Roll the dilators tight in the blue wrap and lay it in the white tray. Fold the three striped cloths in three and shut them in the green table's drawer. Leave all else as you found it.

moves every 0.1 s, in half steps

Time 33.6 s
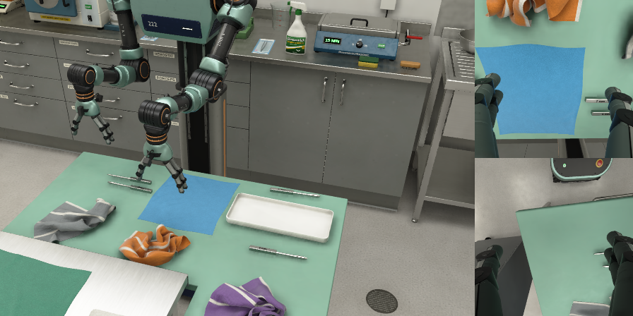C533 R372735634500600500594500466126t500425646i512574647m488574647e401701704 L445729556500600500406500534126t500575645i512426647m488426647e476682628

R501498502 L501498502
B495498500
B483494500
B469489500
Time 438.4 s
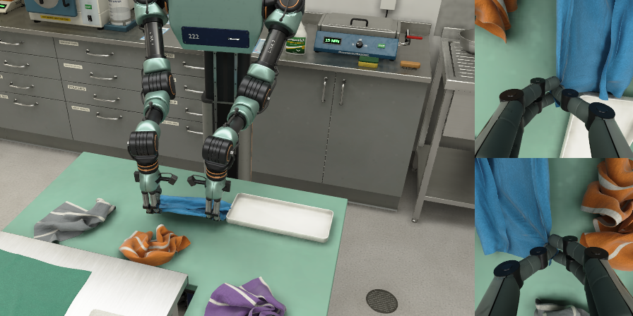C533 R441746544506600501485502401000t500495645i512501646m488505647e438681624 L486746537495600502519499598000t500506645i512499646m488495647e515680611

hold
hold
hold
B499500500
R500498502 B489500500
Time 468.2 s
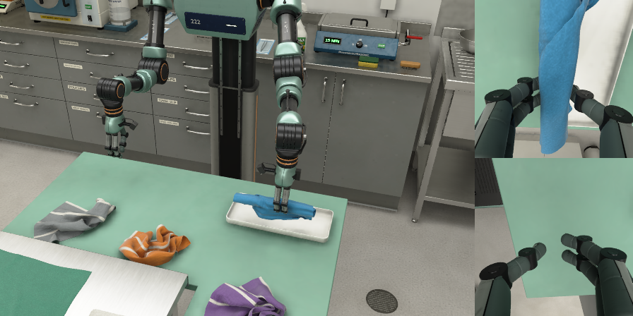C533 R400738611500600500471500404018t500482646i512517646m488517646e422695687 L537736537499600498529502596023t500524646i512485648m488485647e542663618

B509500500
B510500500
B510500500
L499494504 B510500500
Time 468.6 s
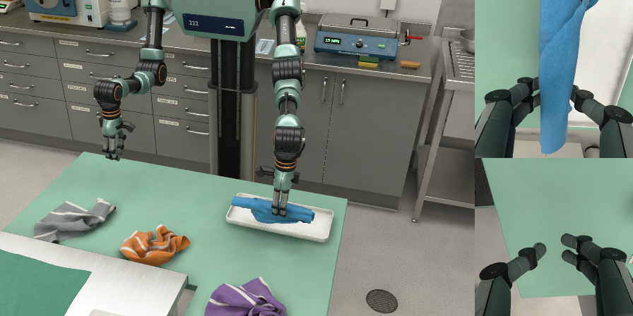C533 R399738607500600500471500404018t500482646i512517646m488517646e421695683 L536736533499600498529502596023t500524646i512485648m488485647e541663614

B510500500
B510500500
B510500500
B509500500
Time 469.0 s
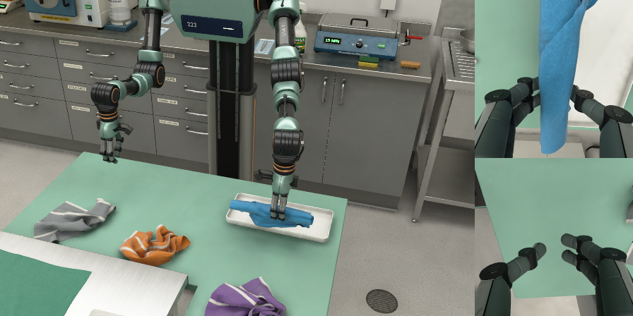C533 R398738604500600500471500404018t500482646i512517646m488517646e420695679 L535736529499600498529502596023t500524646i512485648m488485647e540663610

B508500500
B506500500
B504500500
B503500500
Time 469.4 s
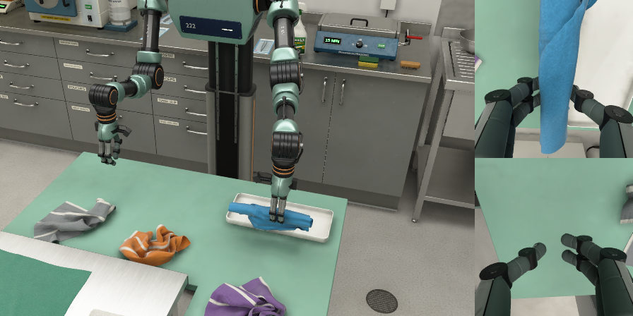C533 R397738601500600500471500404018t500482646i512517646m488517646e419695677 L534736527499600498529502596023t500524646i512485648m488485647e539663607

hold
B501500500
B503500500
B506500500
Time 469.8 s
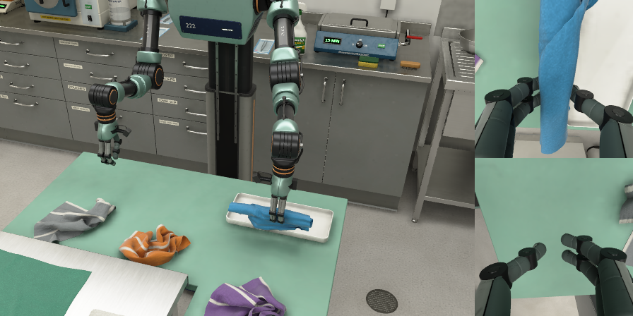C533 R397737600500600499471499404018t500482646i512517646m488517646e419695676 L534736526499600498529502596023t500524646i512485648m488485647e539663606

B508500500
B509500500
B510500500
B509500500
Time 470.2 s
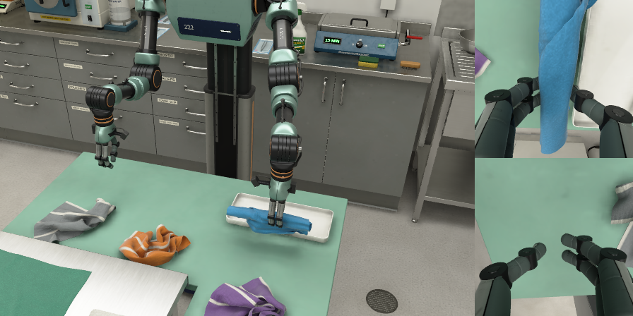C533 R396738596500600500471500404018t500482646i512517646m488517646e418695672 L532736522499600498529502596023t500524646i512485648m488485647e538663603

B508500500
B507500500
B505500500
hold
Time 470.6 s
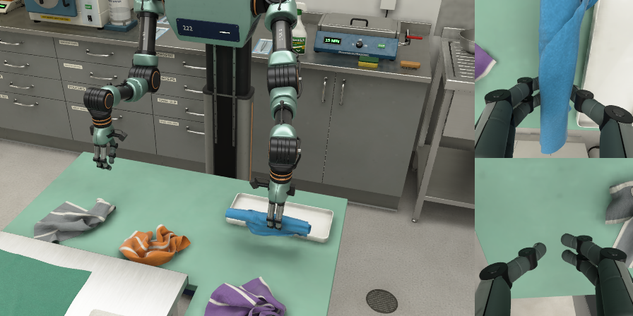C533 R395738594500600500471500404018t500482646i512517646m488517646e417695670 L532736520499600498529502596023t500524646i512485648m488485647e537663600

hold
hold
hold
L500496506
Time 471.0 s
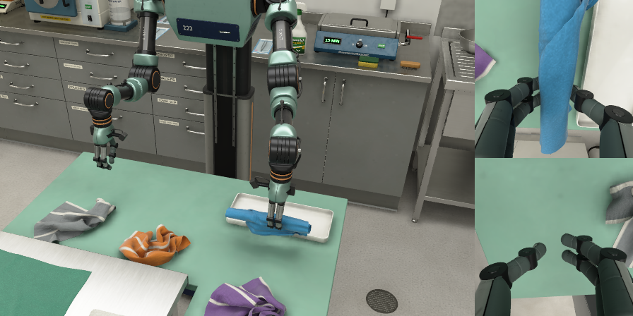C533 R395737594500600499471499404018t500482646i512517646m488517646e417695670 L532736520499600498529502596023t500524646i512485648m488485647e537663600

L498502507
L499508509502500499500
L500512513
L501514516502500499500
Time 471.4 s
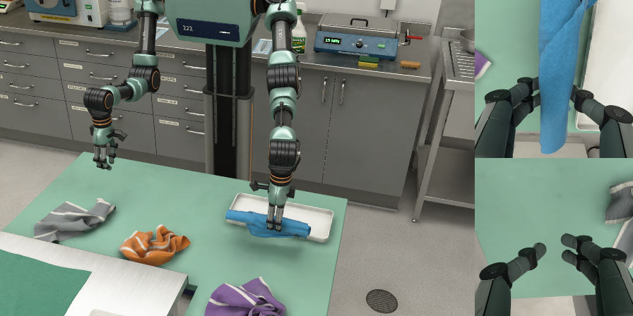C533 R395738594500600500471500404018t500482646i512517646m488517646e417695669 L532739521499600499529501596023t500524646i512485648m488485647e537663600

L501518523
L505514528
L507512533
L510512537
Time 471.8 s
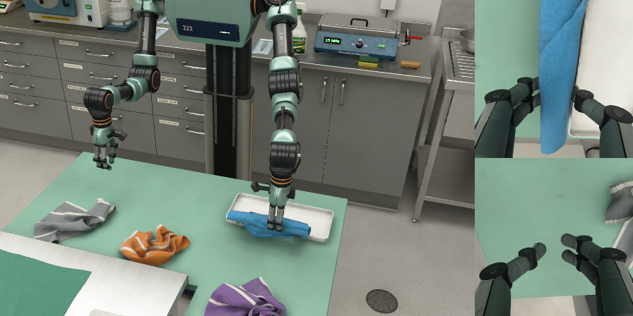C533 R395738594500600500471500404018t500482646i512517646m488517646e417695670 L533743526499600499529501596023t500524646i512484648m488485647e539670605

L512510540
L512508540
L511510539501500497500
L510510537
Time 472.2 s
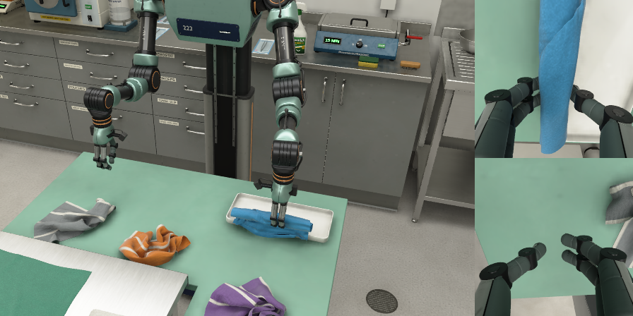C533 R395738594500600500471500404018t500482646i512517646m488517646e417695669 L535746534500600500529500596023t500524646i512484648m488485647e543679613

L510510537
L511512539
L510512537
L510512535
